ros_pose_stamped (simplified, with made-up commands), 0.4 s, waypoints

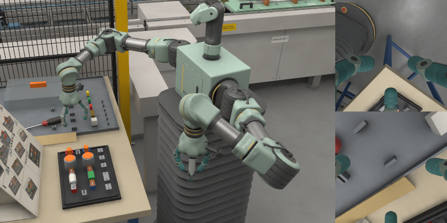R 499 -377 942, 1 -1 -100, -20 98 -1, 98, tips 0 -62 147, 47 27 147, -48 27 147. L 300 370 1159, 0 0 -100, 50 87 0, 47, tips 0 32 146, 27 -16 146, -27 -16 147. Base. Camera 805 1203 2027, -37 -74 -56, -90 43 3
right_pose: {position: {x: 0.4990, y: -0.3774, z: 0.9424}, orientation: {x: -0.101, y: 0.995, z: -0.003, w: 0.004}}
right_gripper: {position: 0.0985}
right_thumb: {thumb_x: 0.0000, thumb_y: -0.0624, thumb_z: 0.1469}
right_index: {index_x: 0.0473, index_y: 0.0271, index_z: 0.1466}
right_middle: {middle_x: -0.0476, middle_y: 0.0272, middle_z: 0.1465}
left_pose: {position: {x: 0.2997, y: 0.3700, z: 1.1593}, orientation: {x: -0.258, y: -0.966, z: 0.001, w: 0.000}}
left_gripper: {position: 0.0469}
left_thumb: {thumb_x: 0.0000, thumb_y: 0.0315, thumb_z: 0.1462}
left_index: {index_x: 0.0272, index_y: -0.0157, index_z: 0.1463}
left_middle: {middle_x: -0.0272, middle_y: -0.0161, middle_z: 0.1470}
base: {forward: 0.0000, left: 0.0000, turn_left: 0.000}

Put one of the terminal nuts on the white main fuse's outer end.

right_pose: {position: {x: 0.4078, y: -0.3724, z: 0.9344}, orientation: {x: -0.282, y: 0.959, z: -0.003, w: 0.001}}
right_gripper: {position: 0.0661}
right_thumb: {thumb_x: 0.0000, thumb_y: -0.0480, thumb_z: 0.1468}
right_index: {index_x: 0.0313, index_y: 0.0176, index_z: 0.1373}
right_middle: {middle_x: -0.0311, middle_y: 0.0175, middle_z: 0.1372}
left_pose: {position: {x: 0.3000, y: 0.3702, z: 1.1591}, orientation: {x: -0.258, y: -0.966, z: 0.001, w: 0.001}}
left_gripper: {position: 0.0471}
left_thumb: {thumb_x: 0.0000, thumb_y: 0.0316, thumb_z: 0.1462}
left_index: {index_x: 0.0278, index_y: -0.0161, index_z: 0.1470}
left_middle: {middle_x: -0.0274, middle_y: -0.0162, middle_z: 0.1471}
base: {forward: 0.0000, left: -0.0001, turn_left: 0.000}
